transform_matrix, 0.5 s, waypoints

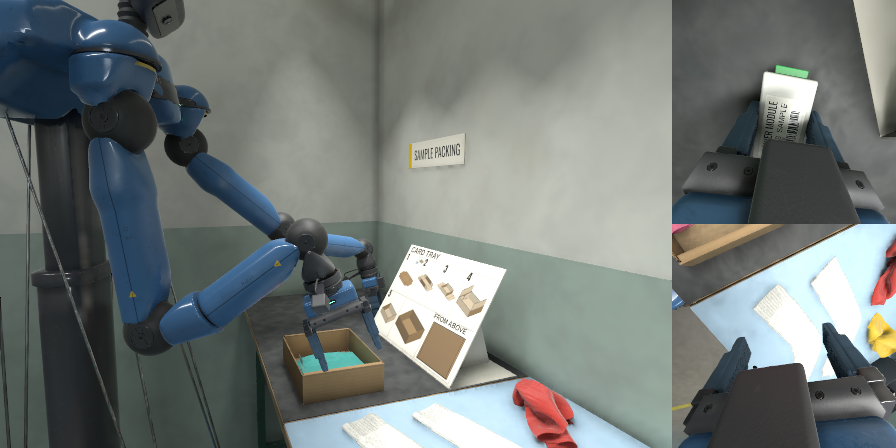R 470 -248 156, 34 0 -94, 94 1 34, 94. L 668 415 19, 24 -9 -97, -33 -94 0, 60. Base. Camera 369 -953 462, 11 99 -10, 99 -11 -1
right matrix: -0.007 0.939 0.343 0.470 1.000 0.007 -0.001 -0.248 -0.004 0.343 -0.939 0.156; gripper: 0.094
left matrix: 0.913 -0.331 0.240 0.668 -0.319 -0.944 -0.088 0.415 0.256 0.004 -0.967 0.019; gripper: 0.060
base: 0.000 0.000 0.000

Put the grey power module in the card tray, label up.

right matrix: -0.008 0.940 0.341 0.470 1.000 0.009 0.000 -0.248 -0.003 0.341 -0.940 0.156
left matrix: 0.912 -0.331 0.241 0.667 -0.319 -0.944 -0.088 0.415 0.257 0.003 -0.966 0.025; gripper: 0.054
